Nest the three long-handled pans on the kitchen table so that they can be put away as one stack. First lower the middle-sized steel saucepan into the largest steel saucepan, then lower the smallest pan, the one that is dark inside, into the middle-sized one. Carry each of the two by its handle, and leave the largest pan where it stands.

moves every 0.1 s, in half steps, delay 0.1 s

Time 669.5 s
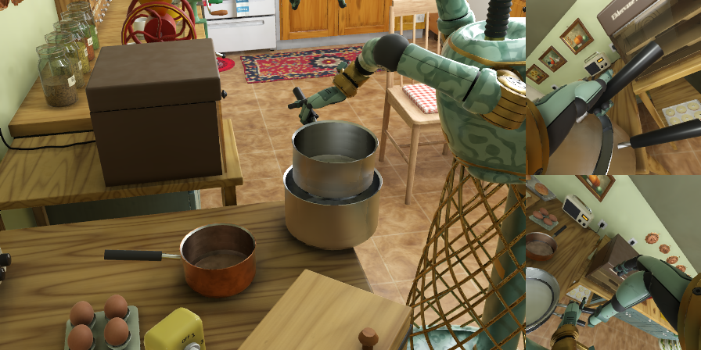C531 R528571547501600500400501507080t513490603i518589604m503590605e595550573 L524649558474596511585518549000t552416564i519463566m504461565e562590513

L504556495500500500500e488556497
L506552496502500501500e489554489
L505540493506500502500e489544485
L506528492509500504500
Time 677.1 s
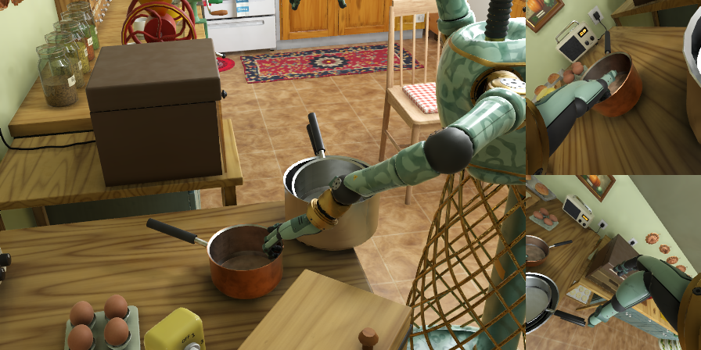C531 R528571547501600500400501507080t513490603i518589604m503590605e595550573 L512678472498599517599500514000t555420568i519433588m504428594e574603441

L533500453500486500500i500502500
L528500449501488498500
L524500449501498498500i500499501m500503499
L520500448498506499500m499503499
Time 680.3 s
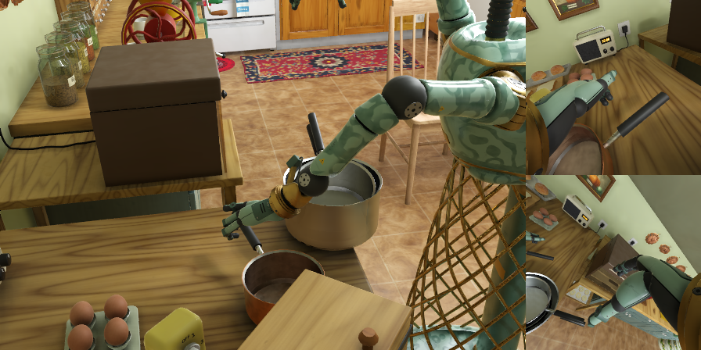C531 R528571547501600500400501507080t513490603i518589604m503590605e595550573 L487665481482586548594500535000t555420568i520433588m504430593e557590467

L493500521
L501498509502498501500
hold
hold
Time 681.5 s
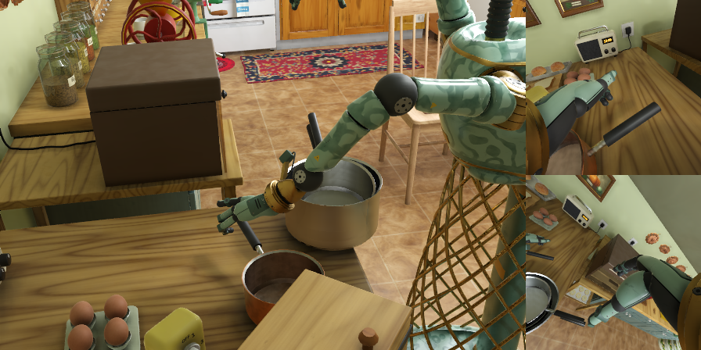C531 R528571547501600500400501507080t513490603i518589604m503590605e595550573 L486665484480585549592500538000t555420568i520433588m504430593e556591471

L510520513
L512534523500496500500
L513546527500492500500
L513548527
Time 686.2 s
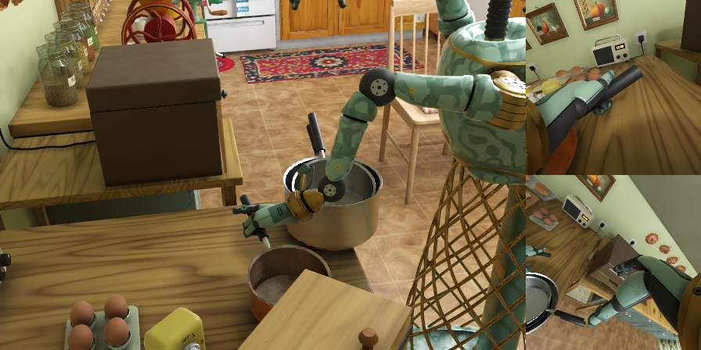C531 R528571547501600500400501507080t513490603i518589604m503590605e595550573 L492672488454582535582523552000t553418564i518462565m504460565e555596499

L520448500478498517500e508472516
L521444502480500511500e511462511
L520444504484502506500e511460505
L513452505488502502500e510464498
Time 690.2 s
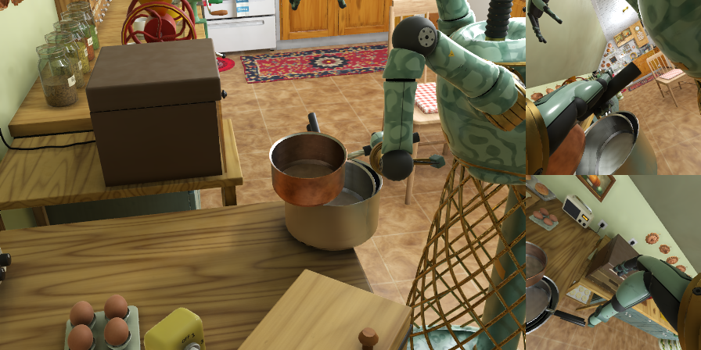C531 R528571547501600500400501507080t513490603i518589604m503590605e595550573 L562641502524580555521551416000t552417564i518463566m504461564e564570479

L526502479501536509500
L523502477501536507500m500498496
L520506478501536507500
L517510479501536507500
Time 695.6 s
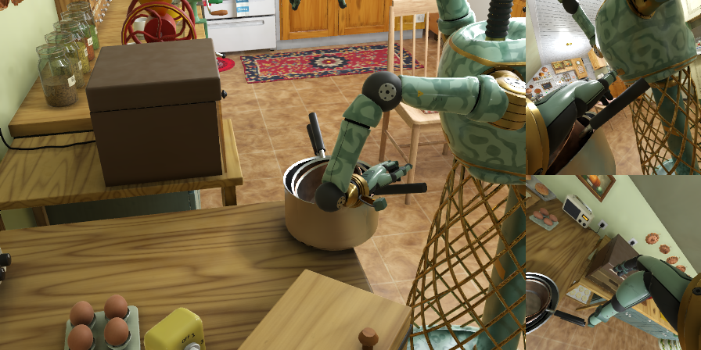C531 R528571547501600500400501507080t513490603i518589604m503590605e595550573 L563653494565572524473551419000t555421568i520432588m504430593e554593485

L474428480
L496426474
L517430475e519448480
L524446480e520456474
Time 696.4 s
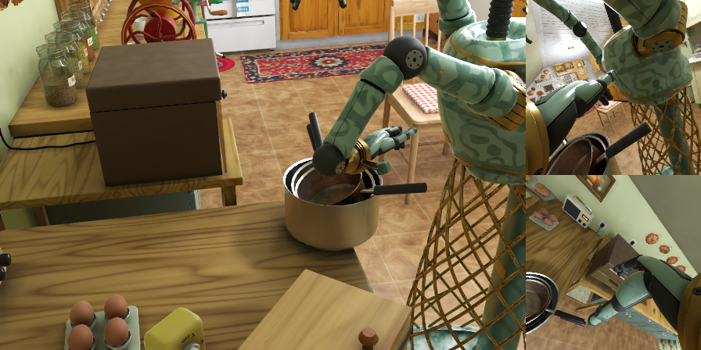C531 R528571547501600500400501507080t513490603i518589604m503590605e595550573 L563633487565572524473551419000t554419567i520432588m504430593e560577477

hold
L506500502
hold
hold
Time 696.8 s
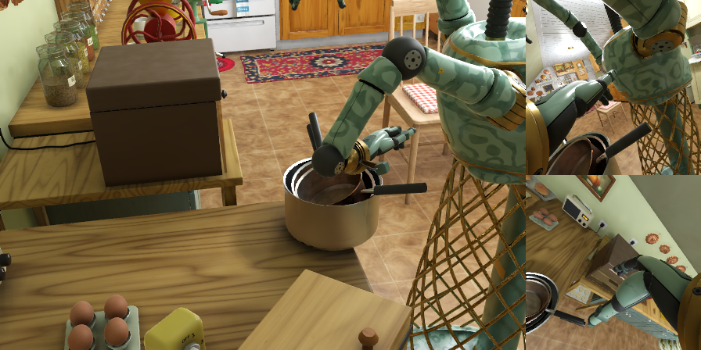C531 R528571547501600500400501507080t513490603i518589604m503590605e595550573 L563633487565572524473552419000t554419567i520432588m504430593e560577477

hold
hold
hold
hold
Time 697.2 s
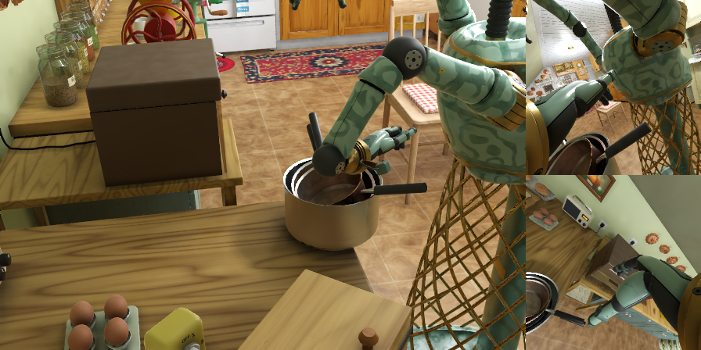C531 R528571547501600500400501507080t513490603i518589604m503590605e595550573 L563633487565572524473552419000t554419567i520432588m504430593e560577478

hold
hold
hold
hold
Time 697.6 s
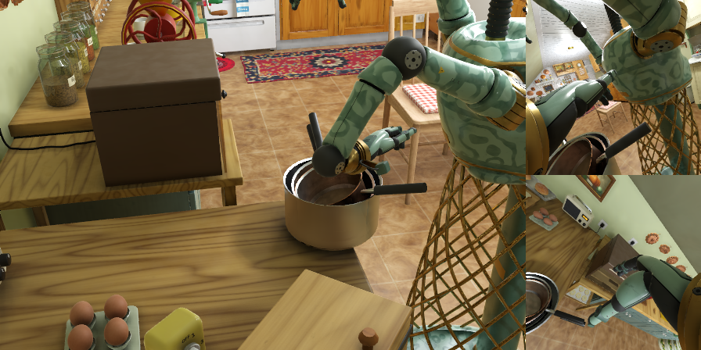C531 R528571547501600500400501507080t513490603i518589604m503590605e595550573 L563633487565572524473552419000t554419567i520432588m504430593e560577477

done
